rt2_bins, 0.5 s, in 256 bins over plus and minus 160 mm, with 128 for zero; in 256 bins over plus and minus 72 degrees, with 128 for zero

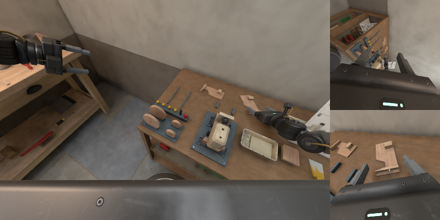R 539 -554 827, 88 1 -47, 1 -100 0, 97. L 558 317 1122, 43 -75 -51, 25 -44 86, 71. Base. Head 0 55. Camera 123 0 1410, 57 0 -82, 0 -100 0

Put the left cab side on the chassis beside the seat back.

0 129 129 118 128 128 128 31 128 128 128 128 128 128 91 128 128 128 128 128
